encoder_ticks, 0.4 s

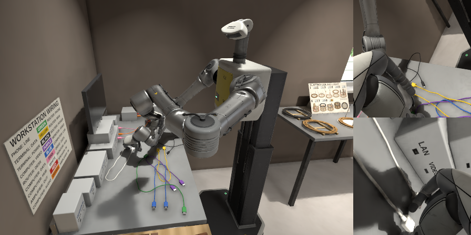R joints 41 19 -67 77 2 -98 68, 641 -174 16, -15 -52 -84, 96 -28 0, 20, tips 14 25 134, 17 77 135, 7 47 76, -11 43 68. L joints 64 61 -57 123 113 -68 -57, 486 119 282, 8 -6 -100, 57 82 0, 19, tips 15 -26 134, 16 -76 135, 7 -47 80, -11 -43 71. Torso joints 787. Base. Camera 509 990 776, -13 -90 -42, -99 13 1
2511,2267,1288,2920,2072,928,2825,20,14,25,134,17,77,135,7,47,76,-11,43,68,2778,2740,1396,3451,3338,1269,1401,19,15,-26,134,16,-76,135,7,-47,80,-11,-43,71,787,0,0,2048

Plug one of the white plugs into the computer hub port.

2514,2275,1298,2946,2074,908,2814,22,15,25,134,14,80,136,7,47,79,-11,43,71,2778,2740,1396,3453,3337,1270,1402,18,15,-25,134,16,-76,135,7,-47,80,-11,-43,71,787,0,0,2048
